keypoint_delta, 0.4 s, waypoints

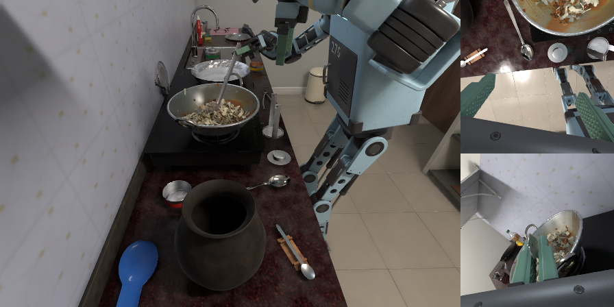R 22 308 1016, -65 2 -76, -63 55 55, 5. L 143 211 692, 0 100 -1, 33 1 94, 108. Base. Camera 1453, -1 62 78, 100 1 0

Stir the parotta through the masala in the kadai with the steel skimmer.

R525459485502506500508500494 L500501500499499501501499501 B500500501
